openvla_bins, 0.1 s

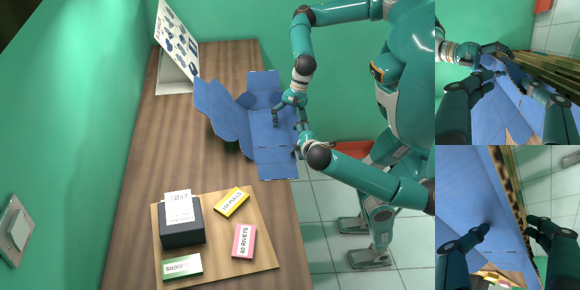R 252 -68 1373, -19 86 47, 96 27 -11, 61, tips 0 -39 145, 12 39 146, -12 39 146. L 268 -25 1231, -3 -25 97, 6 97 25, 46, tips 0 32 146, 12 -31 147, -12 -31 147. Base. Camera 907, -6 -73 -68

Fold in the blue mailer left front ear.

128 128 128 128 128 128 125 128 128 128 128 128 128 128 128 128 123 120 133 128 128 128 92 128 128 128 128 128 128 128 128 128 128 128 128
